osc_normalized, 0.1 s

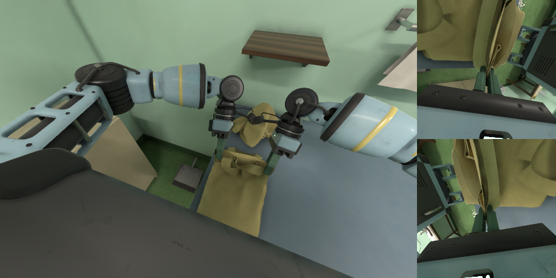R 422 -79 125, -57 10 -82, 82 1 -57, 6. L 423 76 124, -57 -10 -81, -82 -1 58, 6. Base. Head 20 52. Camera 177 26 522, 58 21 -78, 35 -94 0

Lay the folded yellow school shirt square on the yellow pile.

[0.055, 0.000, -0.050, 0.000, 0.024, -0.001, 0.92, 0.057, -0.001, -0.056, -0.001, 0.030, 0.001, 0.86, 0.000, 0.000, 0.000, 0.000, 0.000]
